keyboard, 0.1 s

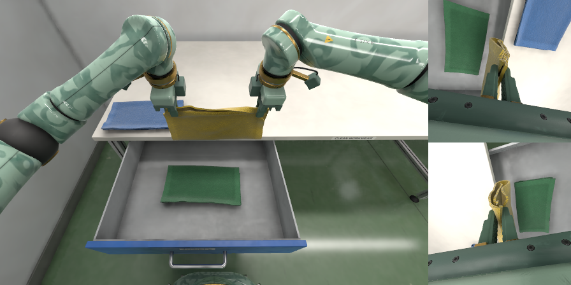R 130 348 386, -1 98 20, 1 20 -98, 9. L -113 346 386, 1 98 22, -1 -22 98, 8. Base. Head 0 52. Camera 1322, 0 79 61, 100 0 0

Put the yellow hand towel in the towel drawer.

R> x5 L> x2 B -2 17 0.0
